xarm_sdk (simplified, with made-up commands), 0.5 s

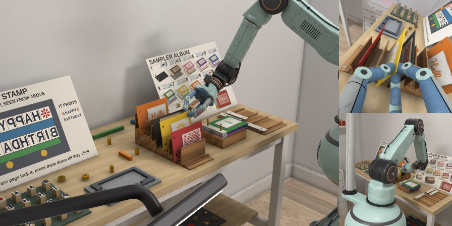R 496 233 129, 12 90 -42, 96 -20 -17, 0, tips 0 -9 145, 5 3 145, -5 3 145. Base. Camera -405 1675 821, 52 -77 -38, -82 -57 1
arm.set_servo_cartesian([495.9, 232.7, 128.8, -158.4, -63.0, 58.6])
arm.set_gripper_position(0)
arm.move_thumb(0.0, -8.9, 145.3)
arm.move_index(5.1, 2.9, 145.1)
arm.move_middle(-4.8, 2.7, 145.1)
base.move(0.0, 0.0, 0.0)

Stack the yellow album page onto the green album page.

arm.set_servo_cartesian([488.5, 150.9, 194.1, -158.5, -63.0, 58.7])
arm.set_gripper_position(211)
arm.move_thumb(0.0, 17.4, 126.9)
arm.move_index(-26.1, -15.0, 114.9)
arm.move_middle(26.4, -15.1, 114.9)
base.move(0.0, 0.2, 0.0)
